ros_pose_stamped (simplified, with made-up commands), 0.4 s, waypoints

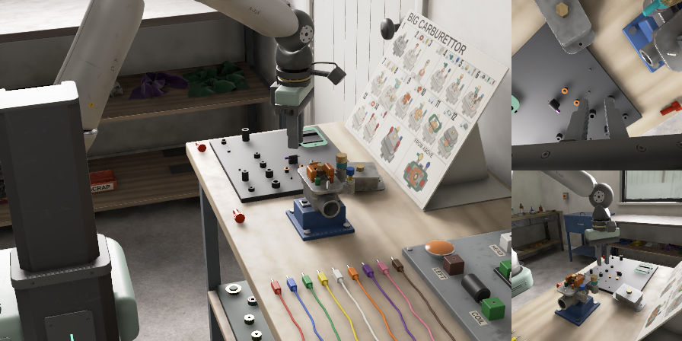R 189 -477 958, 0 0 -100, -83 56 0, 20. Camera -1285 -23 1649, 87 -22 -44, -26 -96 -3
pose: {position: {x: 0.1889, y: -0.4768, z: 0.9584}, orientation: {x: 0.469, y: -0.883, z: -0.001, w: 0.000}}
gripper: {position: 0.0197}

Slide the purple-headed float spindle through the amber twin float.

pose: {position: {x: 0.2599, y: -0.4769, z: 0.9261}, orientation: {x: 0.649, y: -0.761, z: -0.002, w: 0.002}}
